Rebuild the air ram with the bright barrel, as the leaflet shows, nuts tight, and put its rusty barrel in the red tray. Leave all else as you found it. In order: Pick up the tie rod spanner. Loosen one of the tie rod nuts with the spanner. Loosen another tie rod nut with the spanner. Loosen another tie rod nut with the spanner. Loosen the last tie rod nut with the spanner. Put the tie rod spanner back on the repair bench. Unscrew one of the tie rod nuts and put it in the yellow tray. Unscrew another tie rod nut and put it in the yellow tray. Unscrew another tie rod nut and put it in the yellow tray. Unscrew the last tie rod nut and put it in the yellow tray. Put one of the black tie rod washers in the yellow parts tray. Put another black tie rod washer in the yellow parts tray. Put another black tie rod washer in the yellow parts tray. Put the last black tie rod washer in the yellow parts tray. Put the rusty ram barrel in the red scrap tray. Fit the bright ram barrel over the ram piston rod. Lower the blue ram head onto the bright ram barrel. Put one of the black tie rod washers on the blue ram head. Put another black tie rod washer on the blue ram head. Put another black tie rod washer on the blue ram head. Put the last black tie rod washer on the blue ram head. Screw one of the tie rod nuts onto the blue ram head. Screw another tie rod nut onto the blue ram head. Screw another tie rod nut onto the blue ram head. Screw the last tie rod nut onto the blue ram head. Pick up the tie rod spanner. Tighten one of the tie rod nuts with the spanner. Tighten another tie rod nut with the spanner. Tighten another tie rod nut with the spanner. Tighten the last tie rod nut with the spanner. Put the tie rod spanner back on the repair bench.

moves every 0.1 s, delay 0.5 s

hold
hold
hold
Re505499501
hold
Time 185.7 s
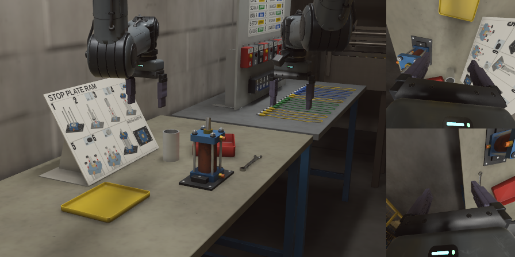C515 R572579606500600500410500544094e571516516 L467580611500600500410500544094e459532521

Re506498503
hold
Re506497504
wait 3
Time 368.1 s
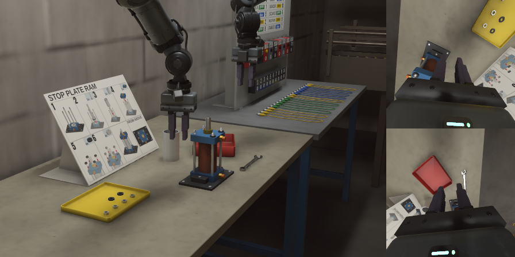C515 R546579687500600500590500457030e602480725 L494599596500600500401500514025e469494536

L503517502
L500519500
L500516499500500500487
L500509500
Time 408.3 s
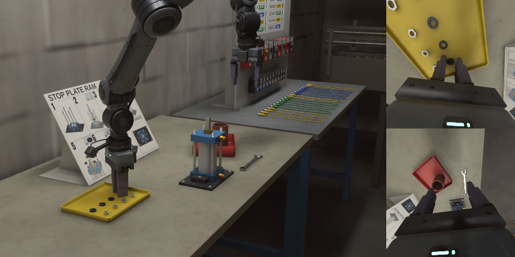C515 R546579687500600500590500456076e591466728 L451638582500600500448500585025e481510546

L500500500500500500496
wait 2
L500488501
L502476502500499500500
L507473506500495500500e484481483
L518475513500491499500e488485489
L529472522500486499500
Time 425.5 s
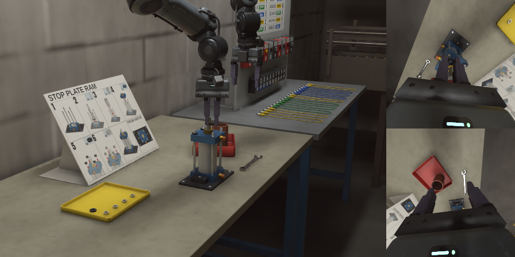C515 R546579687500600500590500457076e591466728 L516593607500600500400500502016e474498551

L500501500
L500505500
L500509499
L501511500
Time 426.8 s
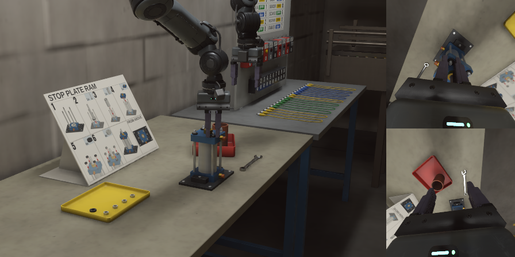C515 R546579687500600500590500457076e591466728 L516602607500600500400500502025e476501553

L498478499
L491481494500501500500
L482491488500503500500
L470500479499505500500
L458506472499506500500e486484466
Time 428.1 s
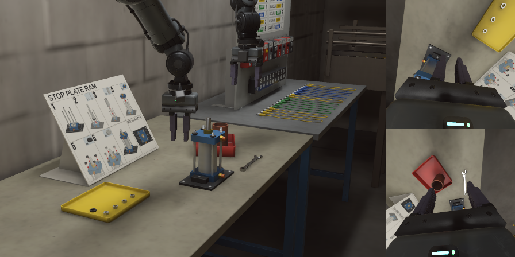C515 R546579687500600500590500457076e591466728 L490602590500600499401500516025e468491534

L454525469500507500500e502505501
L453525470500507501500e503507506
L454523471500507501500e507514506
L460521473500507500500e510519507
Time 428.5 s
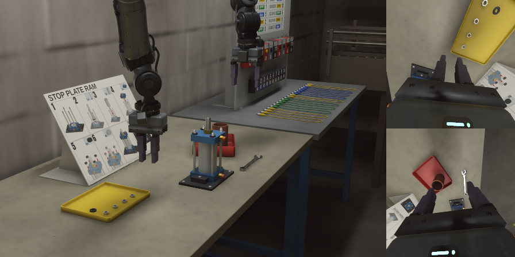C515 R546579687500600500590500457076e591466728 L469613575500600500404500527025e468490524

L471517479500505500500
L482512488500503501500
L491506495
hold
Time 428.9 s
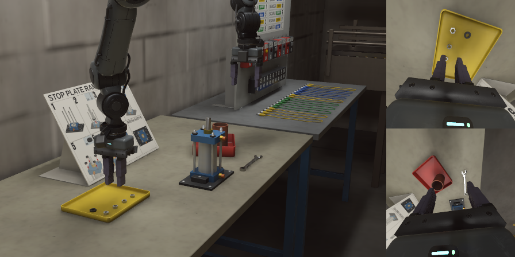C515 R546579687500600500590500457076e591466728 L448624561500600500407500538025e469493524

hold
hold
L501508500
L502515499
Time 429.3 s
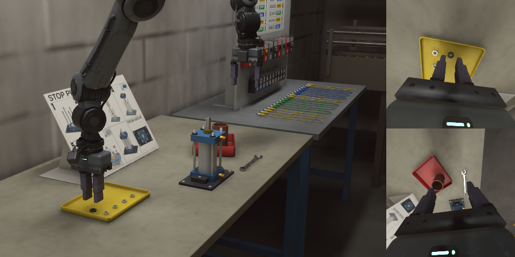C515 R546579687500600500590500457076e591466728 L437631554500600500410501544025e473500528

L503517500
L500513499
L499507500
L500502500
hold
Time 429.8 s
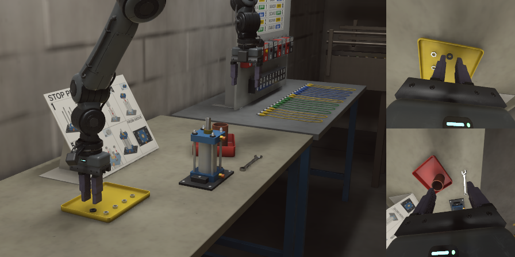C515 R546579687500600500590500457076e591466728 L437632553500600500410500544025e474502529

L500500499500500500487
L500500500
hold
hold
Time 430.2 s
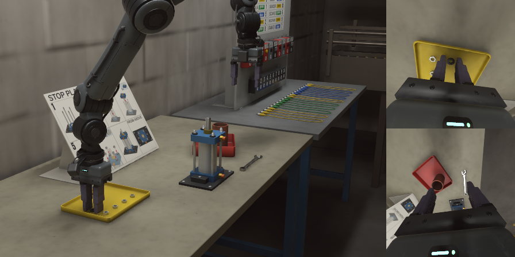C515 R546579687500600500590500457076e591466728 L438638553500600500410500544025e478507534

hold
hold
hold
hold
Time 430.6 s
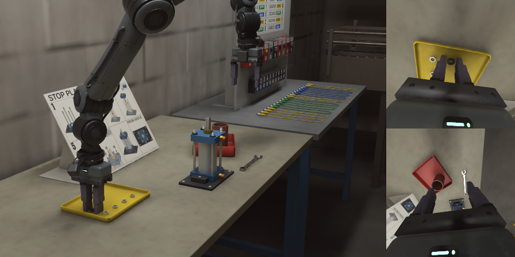C515 R546579687500600500590500457076e591466728 L438638553500600500410500544025e478507534

L500488500
L502476502
L508474507500501500500
L520478515501503500500
L532478525500505499500e491479488
L539474531500506499500e490480495
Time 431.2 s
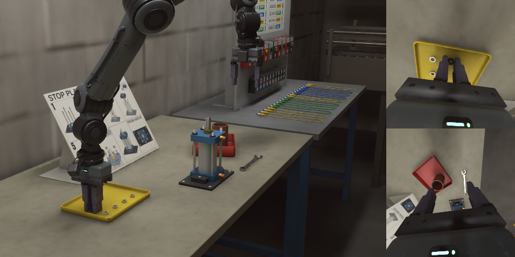C515 R546579687500600500590500457076e591466728 L438638553500600500410500544017e477507534

L542472534500506500500e492483498
L544472534500507500500e494488502
L545472535500507499500e495491508
L545472535500507499500e495492514
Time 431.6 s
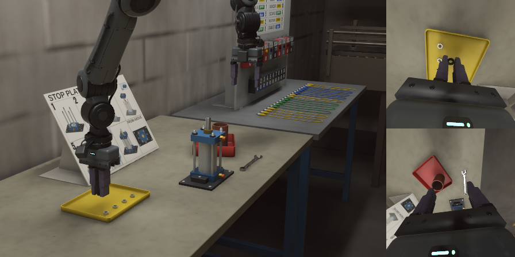C515 R546579687500600500590500457076e591466728 L444627558499600500411499546017e472497524

L544472535500506500500e496494519
L544473534500506500500e497495524
L544472535500507499500
L544472535499507499500
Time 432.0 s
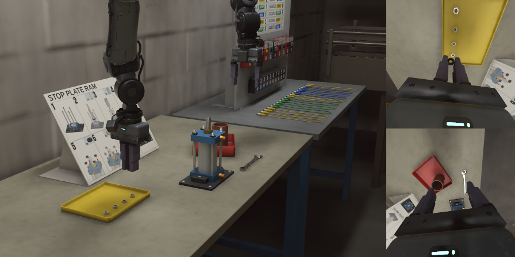C515 R546579687500600500590500457076e591466728 L463614573499600500417499555017e468489523

L544472535499506500500
L544473535500506500500
L545478536500507500500e508499546
L547484536500507500500e513501551
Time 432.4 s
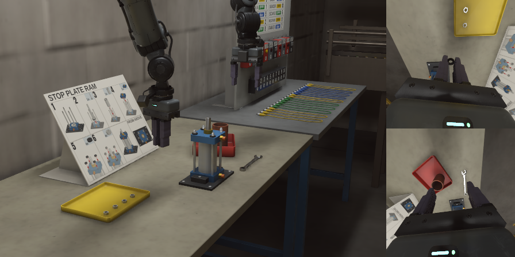C515 R546579687500600500590500457076e591466728 L482601589500600500423499563017e466486530

L545491534500506500500
L540498530500505499500
L528509522500504499500
L516519514500502500500
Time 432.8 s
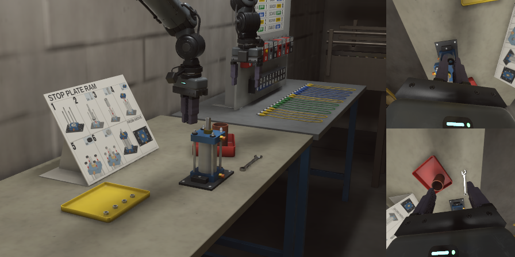C515 R546579687500600500590500457076e591466728 L502589604500600500429499571017e467486546

L507525506500501500500
L502526501
L500516499
L499505500
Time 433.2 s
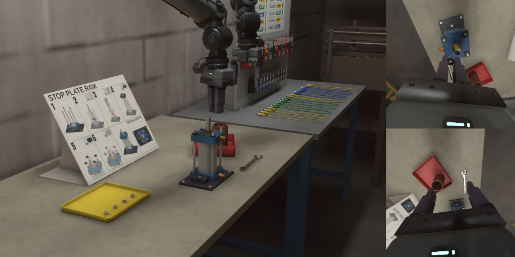C515 R546579687500600500590500457076e591466728 L520587619500600500436500577017e474488566

hold
hold
L500504499
L500509499
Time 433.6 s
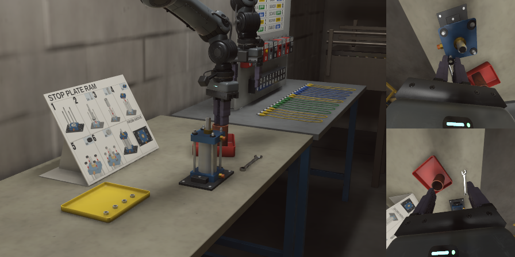C515 R546579687500600500590500457076e591466728 L523597621500600500437500578017e480494571

L501511499
L500510500500500500510
L500506500500500500509
hold
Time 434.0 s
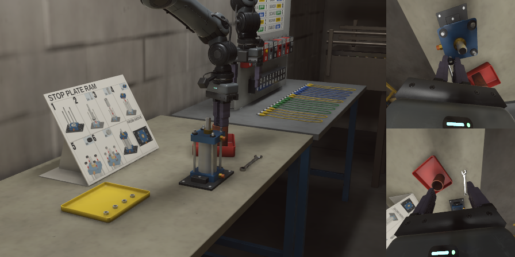C515 R546579687500600500590500457076e591466728 L523598621500600500437500578017e480495571

hold
hold
hold
hold
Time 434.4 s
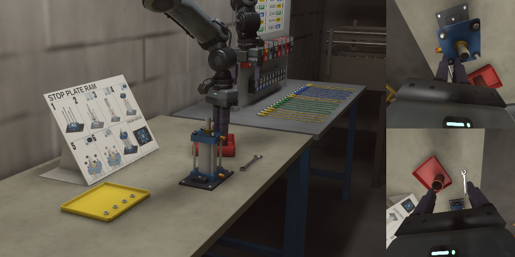C515 R546579687500600500590500457076e591466728 L523602621500600500437500578017e481497571

hold
L500486501e496491502
L500473500e492484502
L497466499e489482499
L494467495500498500496e488483495
L485477489500495500500
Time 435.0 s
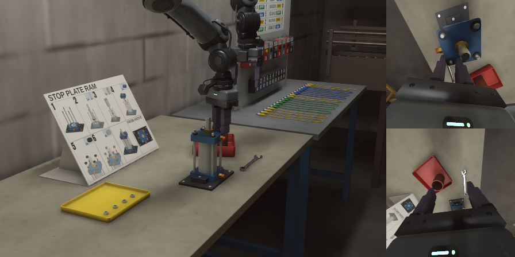C515 R546579687500600500590500457076e591466728 L523602621500600500437500578026e481498571

L475490483500492500500
L463501475499489500500
L456508470499486500500
L455519469500485500500
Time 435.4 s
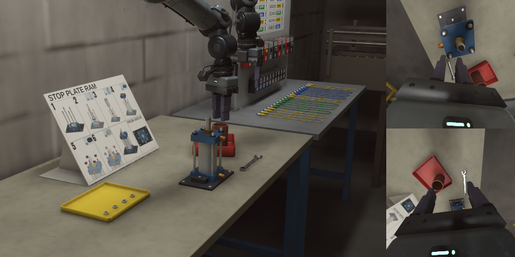C515 R546579687500600500590500457076e591466728 L522590620500600500437500577026e478492571

L458529470500485500500e493505460
L461534472500485500500e497507467
L462536474500485500500e501510471
L462538474500485500500e503511474
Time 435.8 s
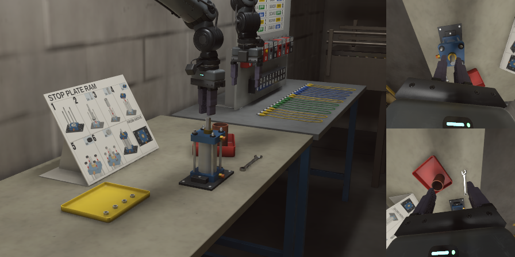C515 R546579687500600500590500457076e591466728 L509587612500600500426500568022e471488560

L462538474501485500500
L462538473501485501500
L462537473500485501500
L464536475500486500500
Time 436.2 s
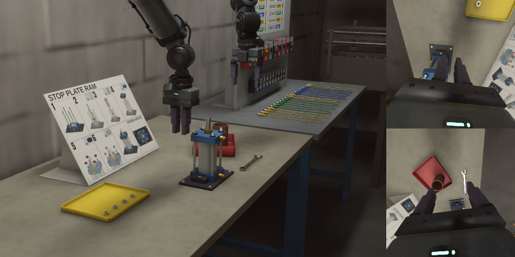C515 R546579687500600500590500457076e591466728 L491600599500600500413500549022e468489542

L467532478500488500500
L475524483500491501500
L485516490500494501500
L493508496501497500500
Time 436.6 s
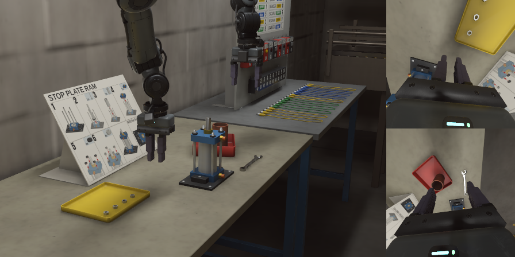C515 R546579687500600500590500457076e591466728 L474617586500600500404500527022e470495533

hold
hold
hold
L500508501
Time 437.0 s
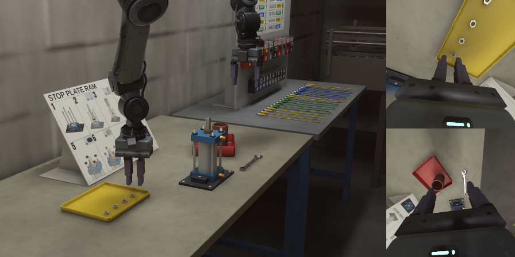C515 R546579687500600500590500457076e591466728 L461630578500600500401500511022e474502532

L500516501499499500500
L501517501e508510514
L500513501500500501500e505507510
L499507500e503503505
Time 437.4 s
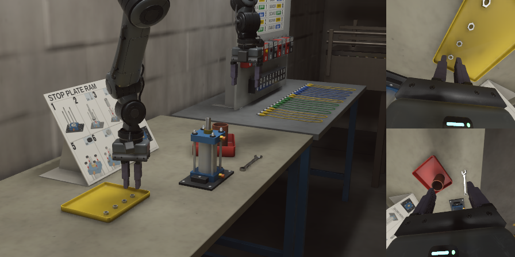C515 R546579687500600500590500457076e591466728 L460631577500600500400500509022e475503532

hold
hold
L500500500500500500487
hold
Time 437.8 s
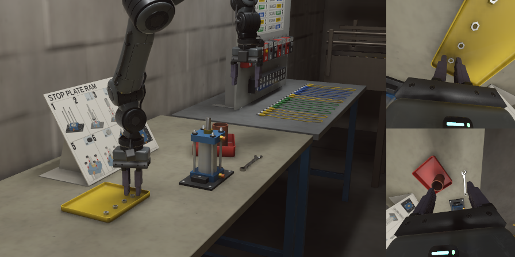C515 R546579687500600500590500457076e591466728 L460637577500600500400500508022e477507536

hold
hold
hold
hold
L500500500500500500496
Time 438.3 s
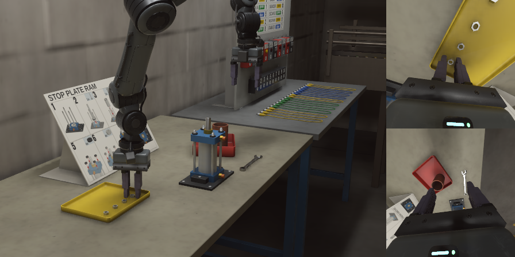C515 R546579687500600500590500457076e591466728 L460638577499600500400499509022e478508537

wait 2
L501488500
L502476502500499500500
L506472507500495500500
L515473515500490499500
L525469525500484499500
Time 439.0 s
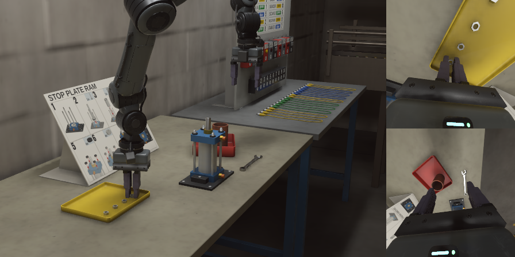C515 R546579687500600500590500457076e591466728 L460638577499600500400499508013e478508537

L531465532500480500500e496494502
L534463534500478500500e497496508
L534462535500477499500e499498512
L534462535500477499500e501500517
